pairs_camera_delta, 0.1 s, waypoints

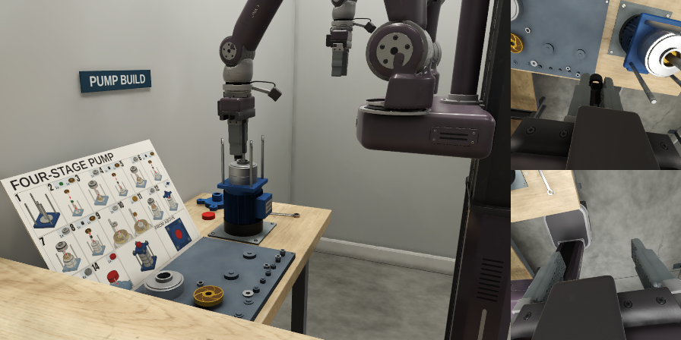R 266 -309 1264, -1 97 26, 37 -24 90, 94. L -40 -50 953, 0 97 25, 38 -23 90, 19. Base. Camera 1180, 0 -97 -26

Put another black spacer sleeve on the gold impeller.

R: position x=-1 y=+0 z=+0 rotation rx=-0.1 ry=+0.5 rz=+0.0 | L: position x=+6 y=-65 z=+88 rotation rx=+0.0 ry=+0.6 rz=-0.2 grip=-3 | base forward=+0 left=+0 turn_left=+0.0
